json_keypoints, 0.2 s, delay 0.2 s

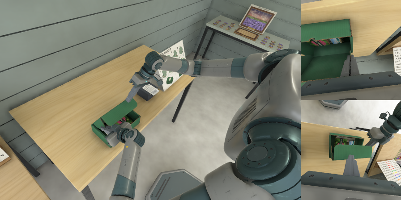R 604 -5 259, 24 38 -90, 5 92 40, 0. L 638 158 136, 83 -7 -56, 7 100 -2, 2. Base. Camera 252 479 910, 29 -62 -73, -82 -55 14
{"right": {"points": [575.2, -49.7, 366.2, 603.5, -13.7, 254.8, 604.4, 4.6, 262.8]}, "left": {"points": [538.9, 166.4, 203.1, 638.7, 169.1, 135.7, 637.1, 147.1, 136.0]}, "base": [0.0, 0.0, 0.000]}

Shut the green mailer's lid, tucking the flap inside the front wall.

{"right": {"points": [646.3, -29.6, 346.6, 650.9, 21.4, 237.6, 652.4, 38.7, 247.6]}, "left": {"points": [539.4, 166.1, 202.3, 639.3, 168.2, 135.1, 637.9, 148.2, 135.5]}}
